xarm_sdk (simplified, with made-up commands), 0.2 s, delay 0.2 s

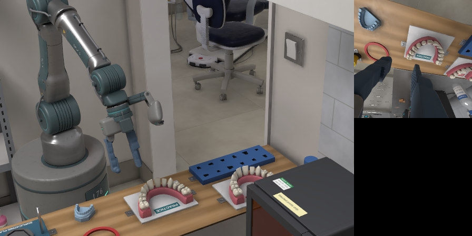R 477 -231 148, 35 -16 -92, 64 76 12, 50. Camera 1175 -1347 958, -40 80 -46, 90 43 -4
arm.set_servo_cartesian([477.0, -230.6, 147.9, 172.9, 21.4, 137.2])
arm.set_gripper_position(469)

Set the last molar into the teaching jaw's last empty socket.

arm.set_servo_cartesian([469.0, -226.9, 148.0, 173.7, 21.7, 137.7])
